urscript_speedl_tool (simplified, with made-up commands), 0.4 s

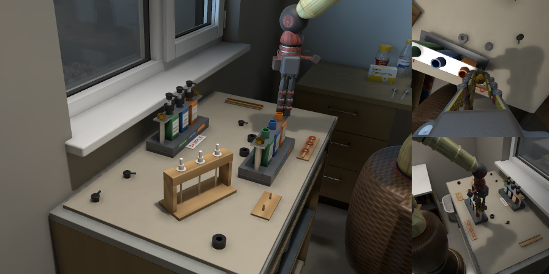R 264 499 1166, 0 100 0, 1 0 100, 24. Base. Camera 655, 2 47 88, 100 -3 0

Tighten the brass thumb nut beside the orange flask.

speedl(in_tool([0.000, 0.000, 0.000, 0.00, 0.00, 0.00]), a=5)
rq_move(228)
set_base([0.000, 0.000, 0.000])
